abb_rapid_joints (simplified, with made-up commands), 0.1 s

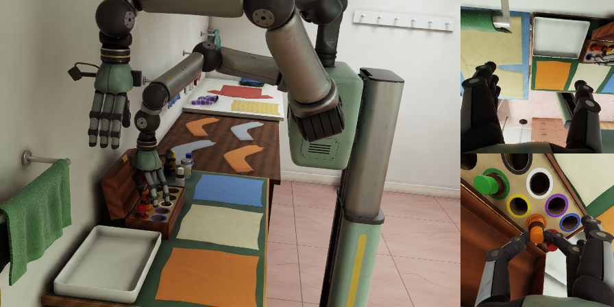R joints 101 -1 -115 77 -66 17 27, 549 49 106, -1 3 -100, -79 62 2, 17, tips 0 -19 144, 23 78 145, 0 16 146, -23 79 145. L joints -24 146 22 84 -80 51 -158, 522 425 423, 0 0 -100, 0 -100 0, 126, tips 0 76 145, 23 -74 147, 0 -74 147, -23 -74 147. Torso joints 738. Base. Camera 207 1389 733, 6 -94 -33, -99 -9 8
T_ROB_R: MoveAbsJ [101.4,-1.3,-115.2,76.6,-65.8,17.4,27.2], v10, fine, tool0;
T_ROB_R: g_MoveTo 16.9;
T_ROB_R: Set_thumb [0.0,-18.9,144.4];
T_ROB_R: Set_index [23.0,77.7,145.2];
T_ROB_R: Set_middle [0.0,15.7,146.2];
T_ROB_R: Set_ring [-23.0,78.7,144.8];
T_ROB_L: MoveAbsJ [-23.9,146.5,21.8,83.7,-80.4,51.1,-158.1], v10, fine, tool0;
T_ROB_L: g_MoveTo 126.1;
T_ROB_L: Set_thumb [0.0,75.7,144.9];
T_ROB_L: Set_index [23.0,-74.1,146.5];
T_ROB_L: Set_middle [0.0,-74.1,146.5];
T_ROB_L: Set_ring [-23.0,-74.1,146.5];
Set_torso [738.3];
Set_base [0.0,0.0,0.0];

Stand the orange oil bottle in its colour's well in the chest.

T_ROB_R: MoveAbsJ [100.4,-1.3,-115.6,76.3,-65.2,16.6,27.1], v80, fine, tool0;
T_ROB_R: g_MoveTo 1.9;
T_ROB_R: Set_thumb [0.0,-7.2,139.9];
T_ROB_R: Set_index [23.0,77.8,144.5];
T_ROB_R: Set_middle [0.0,-2.5,139.0];
T_ROB_R: Set_ring [-23.0,79.1,144.6];
Set_base [0.1,0.0,0.0];
